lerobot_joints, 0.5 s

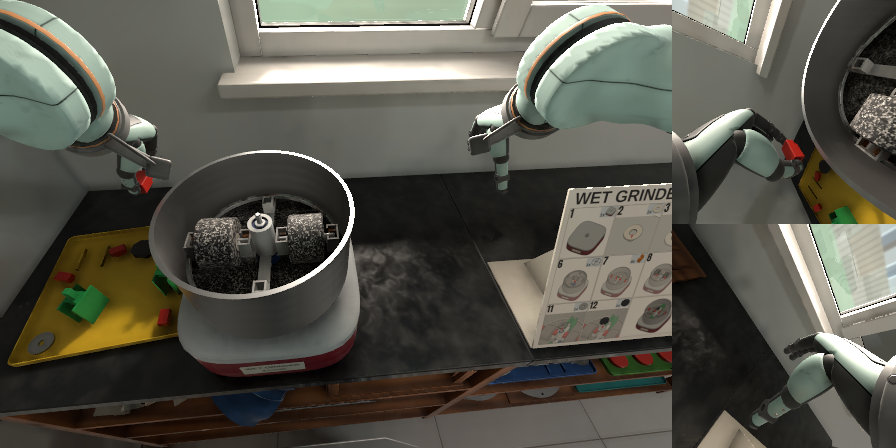R joints 102 84 -76 124 101 -101 92, 492 -269 290, 0 -27 -96, 100 -1 1, 81, tips 13 -11 103, 18 89 104, 3 89 105. L joints 121 77 -94 126 103 -100 96, 480 225 302, 3 35 -93, -100 7 -1, 15, tips 13 -21 104, 12 -59 105, 5 -38 53. Torso joints 218. Base. Camera 158 -7 558, 65 -7 -75, -8 -100 1
{"right_j1.pos": 102.3, "right_j2.pos": 83.6, "right_j3.pos": -75.9, "right_j4.pos": 124.3, "right_j5.pos": 100.7, "right_j6.pos": -101.4, "right_j7.pos": 92.4, "right_grip.pos": 100, "right_thumb_x.pos": 13.0, "right_thumb_y.pos": -10.6, "right_thumb_z.pos": 103.2, "right_index_x.pos": 18.1, "right_index_y.pos": 88.8, "right_index_z.pos": 104.0, "right_middle_x.pos": 3.2, "right_middle_y.pos": 89.5, "right_middle_z.pos": 105.1, "left_j1.pos": 121.1, "left_j2.pos": 76.7, "left_j3.pos": -93.6, "left_j4.pos": 126.4, "left_j5.pos": 102.8, "left_j6.pos": -100.0, "left_j7.pos": 96.1, "left_grip.pos": 19, "left_thumb_x.pos": 13.0, "left_thumb_y.pos": -20.7, "left_thumb_z.pos": 104.4, "left_index_x.pos": 12.4, "left_index_y.pos": -58.8, "left_index_z.pos": 105.3, "left_middle_x.pos": 5.2, "left_middle_y.pos": -37.8, "left_middle_z.pos": 52.6, "t1.pos": 218.4, "forward.pos": 0.0, "left.pos": 0.0, "turn_left.pos": 0.0}

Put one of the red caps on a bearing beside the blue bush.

{"right_j1.pos": 102.3, "right_j2.pos": 83.5, "right_j3.pos": -76.0, "right_j4.pos": 124.3, "right_j5.pos": 100.6, "right_j6.pos": -101.4, "right_j7.pos": 92.5, "right_grip.pos": 100, "right_thumb_x.pos": 13.1, "right_thumb_y.pos": -10.6, "right_thumb_z.pos": 103.2, "right_index_x.pos": 18.2, "right_index_y.pos": 88.9, "right_index_z.pos": 104.0, "right_middle_x.pos": 3.1, "right_middle_y.pos": 89.5, "right_middle_z.pos": 105.0, "left_j1.pos": 129.8, "left_j2.pos": 53.2, "left_j3.pos": -99.0, "left_j4.pos": 123.8, "left_j5.pos": 112.0, "left_j6.pos": -105.0, "left_j7.pos": 122.3, "left_grip.pos": 0, "left_thumb_x.pos": 13.9, "left_thumb_y.pos": -33.3, "left_thumb_z.pos": 100.7, "left_index_x.pos": 14.8, "left_index_y.pos": -46.4, "left_index_z.pos": 101.7, "left_middle_x.pos": 5.2, "left_middle_y.pos": -37.8, "left_middle_z.pos": 52.5, "t1.pos": 219.0, "forward.pos": 0.1, "left.pos": -0.1, "turn_left.pos": 0.0}
